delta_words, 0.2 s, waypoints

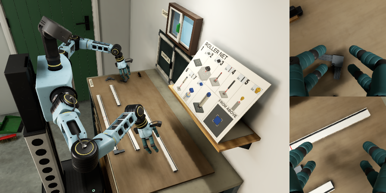R 91 834 734, 47 88 -5, -10 0 -100, 80, tips 19 -48 131, 19 48 131, -19 48 131, -19 -48 131. L -93 869 1433, 34 94 -3, -10 0 -100, 36, tips 18 26 131, 19 -26 131, -19 -26 131, -19 26 131. Base. Camera 937, 3 60 80, 100 -6 0

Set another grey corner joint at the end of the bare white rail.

R right 1 down 1 away 1 open 1t500500500i500500500m500500500r500500500 L right 0 tipaway 0 open 1t500500500i500500501m500500500r500500500
